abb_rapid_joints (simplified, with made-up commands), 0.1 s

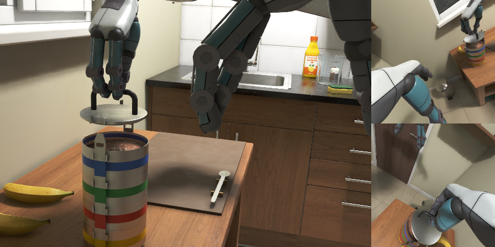R joints 132 21 -96 86 112 -55 -20, 755 143 306, 0 -2 -100, 18 98 -2, 4, tips 21 46 153, 28 69 154, 6 71 154. L joints 109 106 -59 130 88 -69 28, 502 499 364, 0 0 -100, -100 0 0, 119, tips 22 14 152, 30 -130 154, 6 -130 154. Torso joints 393. Base. Camera 564 862 447, 9 -96 -26, -99 -10 5
T_ROB_R: MoveAbsJ [131.7,21.3,-95.7,85.9,112.0,-54.8,-19.6], v10, fine, tool0;
T_ROB_R: g_MoveTo 4.0;
T_ROB_R: Set_thumb [20.7,45.6,152.7];
T_ROB_R: Set_index [28.1,69.3,154.5];
T_ROB_R: Set_middle [5.5,70.7,154.0];
T_ROB_L: MoveAbsJ [108.5,105.7,-59.5,129.7,88.2,-69.3,27.8], v10, fine, tool0;
T_ROB_L: g_MoveTo 119.0;
T_ROB_L: Set_thumb [21.6,13.5,151.9];
T_ROB_L: Set_index [29.9,-129.6,153.6];
T_ROB_L: Set_middle [5.8,-130.2,154.5];
Set_torso [392.7];
Set_base [0.0,0.0,0.0];

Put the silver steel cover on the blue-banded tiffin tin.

T_ROB_R: MoveAbsJ [131.5,21.1,-95.5,85.6,112.1,-55.0,-20.3], v20, fine, tool0;
T_ROB_R: g_MoveTo 0.0;
T_ROB_R: Set_thumb [24.4,73.0,141.3];
T_ROB_R: Set_index [28.7,50.4,146.6];
T_ROB_R: Set_middle [6.2,62.0,150.1];
